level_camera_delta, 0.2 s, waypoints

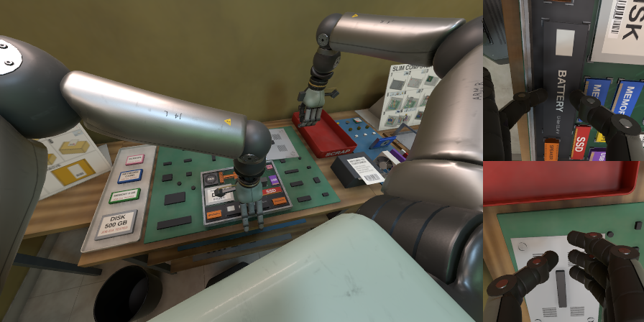R 264 415 567, -1 100 0, 21 0 -98, 10, tips 0 -15 144, 23 13 147, 0 13 147, -23 13 146. L 19 509 243, 0 100 2, -21 -2 98, 24, tips 0 16 144, 23 -86 142, 0 -25 145, -23 -87 141. Base. Head -25 50. Camera 550, 0 77 64, 100 0 0

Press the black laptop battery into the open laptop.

R498501501500500500501t500500500i500500500m500501500r500501500 L499509499500500500485t500493498i500497498m500512498r500500500 B500500500 E501500
